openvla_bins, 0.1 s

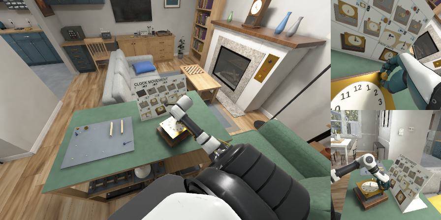R 98 23 813, 0 69 72, 5 -72 69, 14, tips 12 31 124, 26 59 125, 6 61 124, -10 43 56, -22 42 51. Base. Head -35 46. Camera 698, 0 -69 -72

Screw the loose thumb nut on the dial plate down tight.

128 128 128 128 128 128 0 129 129 128 128 128 128 128 128 128 128 128 128 128 128 128 128 128 128 128 128
